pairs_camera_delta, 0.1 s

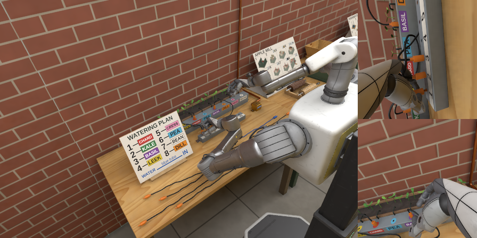R 326 -166 1470, -64 70 31, -22 -55 81, 12, tips 16 31 122, 18 71 123, 7 47 80, -11 44 72. L 145 83 1442, -75 58 32, 12 60 -79, 1, tips 18 -38 122, 19 -62 123, 7 -49 67, -11 -47 60. Base. Camera 1003, -12 -79 -60

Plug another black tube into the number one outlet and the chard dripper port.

R: position x=+0 y=+0 z=+0 rotation rx=+0.0 ry=+0.0 rz=-0.1 grip=-1 thumb thumb_x=+0 thumb_y=-1 thumb_z=+0 index index_x=+0 index_y=+0 index_z=+0 middle middle_x=+0 middle_y=+0 middle_z=-1 ring ring_x=+0 ring_y=+0 ring_z=+0 | L: position x=+1 y=+4 z=+3 rotation rx=-0.1 ry=-0.1 rz=+0.1 grip=-1 thumb thumb_x=+2 thumb_y=-22 thumb_z=-9 index index_x=+5 index_y=+22 index_z=-13 middle middle_x=+0 middle_y=+1 middle_z=+1 ring ring_x=+0 ring_y=+0 ring_z=+0 | base forward=+0 left=+0 turn_left=+0.0
